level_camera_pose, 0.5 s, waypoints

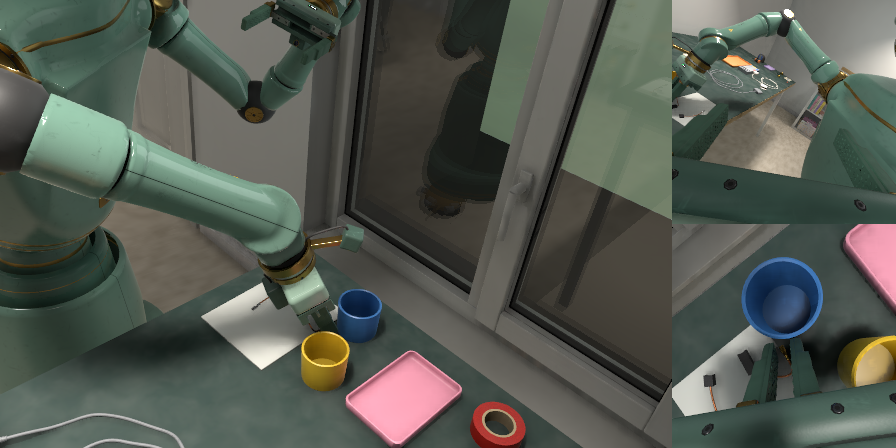R 34 609 630, 40 90 15, 34 0 -94, 15. L -69 360 1031, -47 7 -88, -86 -26 44, 110. Camera 627, 5 58 82, 100 -8 0
R508652408540590515534500406015 L483590508453507412414474544110

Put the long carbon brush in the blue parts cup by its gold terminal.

R508653408540590515534500406005
